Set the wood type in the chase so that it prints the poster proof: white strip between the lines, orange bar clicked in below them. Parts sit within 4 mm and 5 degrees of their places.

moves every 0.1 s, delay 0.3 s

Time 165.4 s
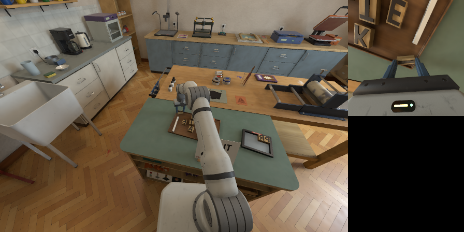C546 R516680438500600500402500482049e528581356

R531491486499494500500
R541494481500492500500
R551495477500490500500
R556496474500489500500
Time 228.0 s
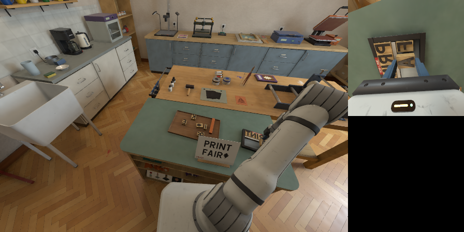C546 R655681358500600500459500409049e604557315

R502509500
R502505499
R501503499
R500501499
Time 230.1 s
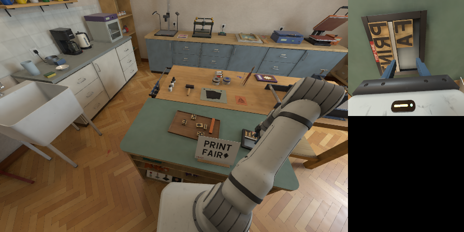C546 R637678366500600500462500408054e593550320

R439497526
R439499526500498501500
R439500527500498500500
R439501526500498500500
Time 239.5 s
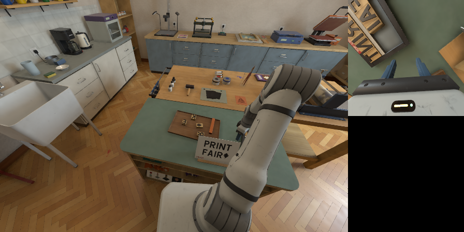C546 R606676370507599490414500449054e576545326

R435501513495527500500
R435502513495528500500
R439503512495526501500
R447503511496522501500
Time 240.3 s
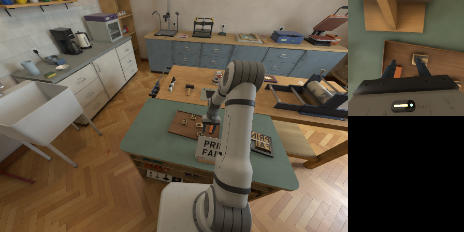C546 R557677379496597474402501517054e552548336

R497501501500502501500
hold
R500500500
hold
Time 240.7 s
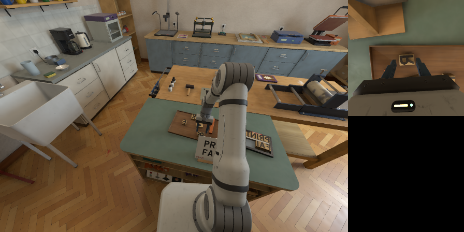C546 R552678380494596473403501524054e550550338

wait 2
R500506499
R500512499500501500500
R500515499
R500513500
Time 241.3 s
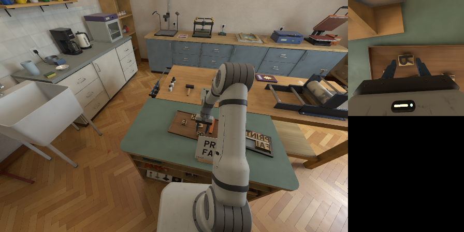C546 R552678380493596473403500525054e550550338

R500509500
R500505500
R500502500
hold
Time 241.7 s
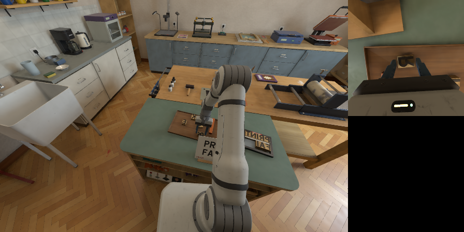C546 R552684380493596473403500526054e550553341

hold
R500500500500500500487
hold
hold
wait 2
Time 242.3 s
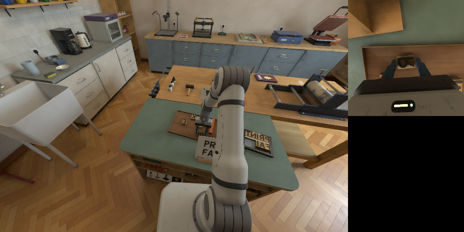C546 R552685380493596473403500526054e550554341

hold
R500499500
R500494500
R500489500
R500482499
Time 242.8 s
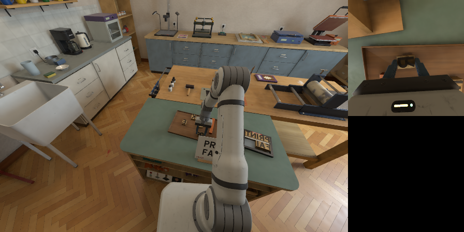C546 R552685380493596473403500526049e550554341

R502479499500499500500
R509481498500496500500
R518486496500492500500
R531491494500486500500
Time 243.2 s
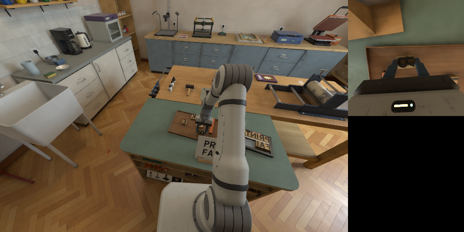C546 R552679380493596473403500526049e550550338

R542493492500481500500
R552495490500477499500
R558497489500474499500
R560498488500473499500
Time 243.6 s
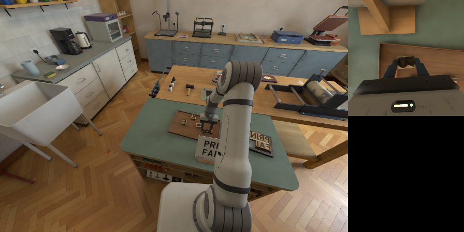C546 R564674377497596473400499507049e555547335

R561498489500473499500
R561499489500473499500
R560501489500472499500
R560502489500472499500
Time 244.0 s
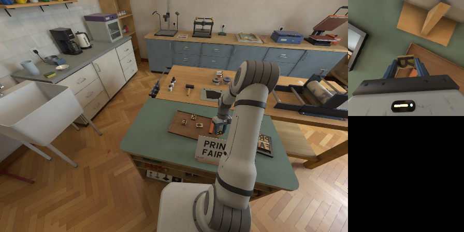C546 R589673373508596474405500470049e565546331

R560503490500473499500
R560504490500473500500
R559505490500473500500
R552505491500476499500
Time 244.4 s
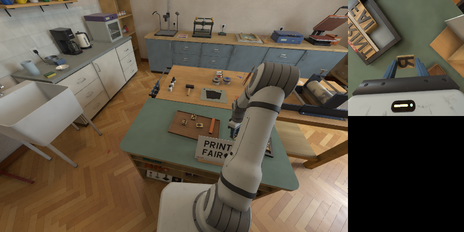C546 R614674368518596479424500435049e576547328

R544506493500480499500
R532505495501485499500
R522505497501490499500
R511503498500494499500
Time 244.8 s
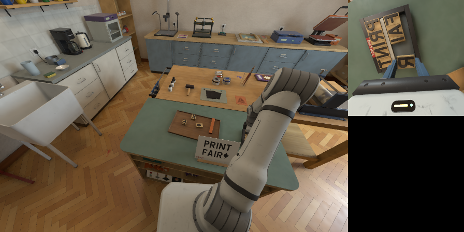C546 R636676365523596486450499413049e587550324

R505501499
hold
hold
hold
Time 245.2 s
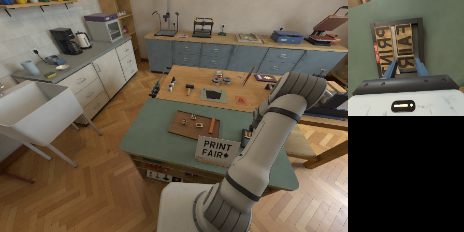C547 R642678364526596489459500409049e590551323

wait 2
R500505500
R501511500
R501514500
R501514499
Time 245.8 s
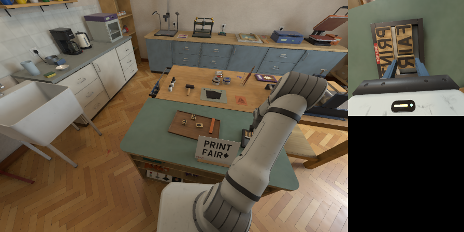C546 R642678364526596489459500409049e590551323

R501511499
R501508499
R501505499
R501503499
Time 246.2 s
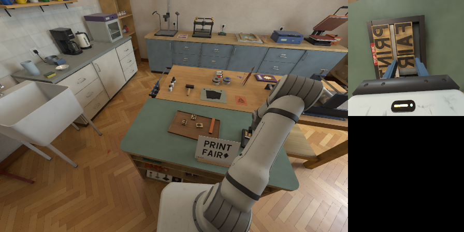C546 R642683363526596489459500409049e592555325

hold
hold
hold
R500499500500500500514
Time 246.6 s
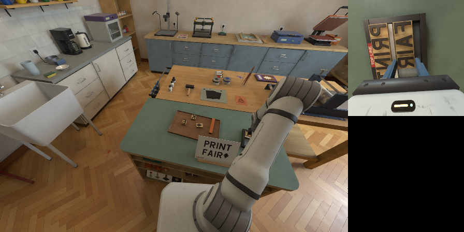C546 R643686363526596489459500409049e593556326

R500499500500500500506
hold
R500500500
R500497500
R500490500
R496485502500501500500
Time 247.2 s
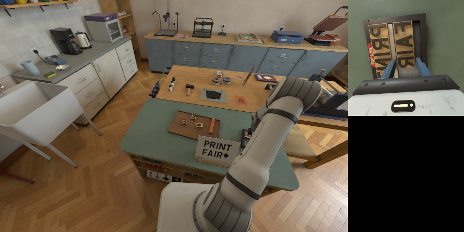C546 R643685363526596489459500409055e593556326

R488485505501504501500
R476488510501509502500
R463491515501514503500
R451493519502518504500
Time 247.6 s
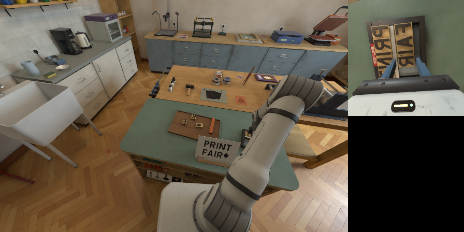C546 R641681364525596489457500410055e590553324

R444494522503521504500
R441495524504523504500
R440496525504523505500
R440497525504523505500
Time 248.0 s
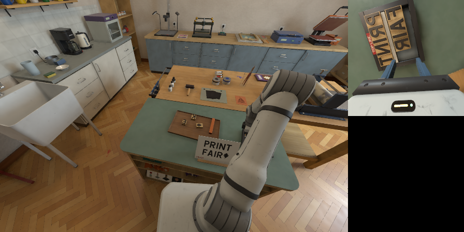C547 R625677370518597487439501420055e581550328

R440498525504523504500
R440499526505523503500
R440500526506523503500
R441501526506523503500
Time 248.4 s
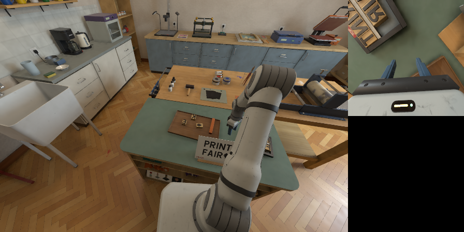C546 R597676382508599488414500448055e570548332

R441502526505523502500
R445503525505521502500
R451504522505518501500
R463504517504515501500
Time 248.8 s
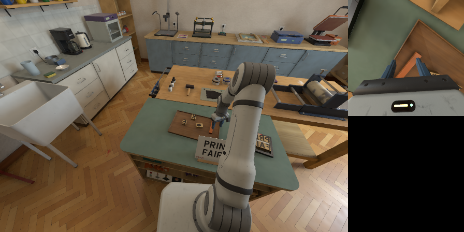C546 R575676392502600493403501475055e558549336

R474504512503510501500
R484504507502506501500
R492502504501503500500
hold
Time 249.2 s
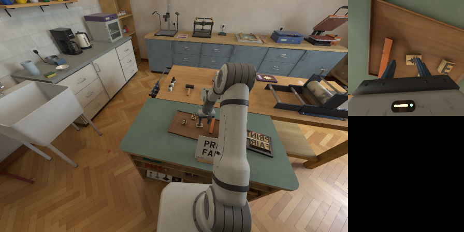C546 R557678400500600499400500500055e550551339

R499500500
hold
hold
hold
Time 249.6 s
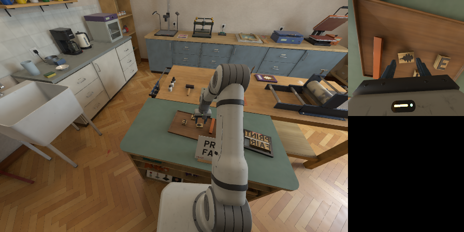C546 R553679401500600500400500504055e548551340

hold
R500506500
R500512499
R500515499
R500514499
R500509500
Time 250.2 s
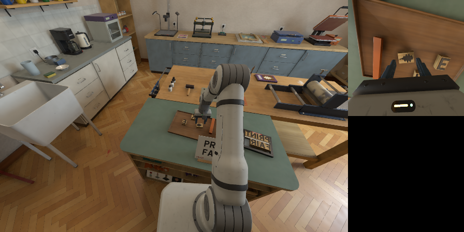C546 R553681401500600500400500504055e548553341

R500506500
hold
hold
hold
